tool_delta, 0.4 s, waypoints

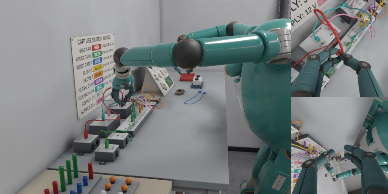R 205 271 1669, -7 67 -74, 92 -25 -30, 23, tips 0 -21 145, 12 19 147, -12 19 147. L -107 325 1272, -7 86 51, 91 -15 39, 0, tips 0 7 145, 12 -11 147, -12 -2 144. Base. Camera 1275, -1 24 97, 100 3 0

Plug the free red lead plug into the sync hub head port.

R500500500500500500499t500501499i500500500m500500500 L449495537491497503500t500490495i500517492m500502499 B500500500
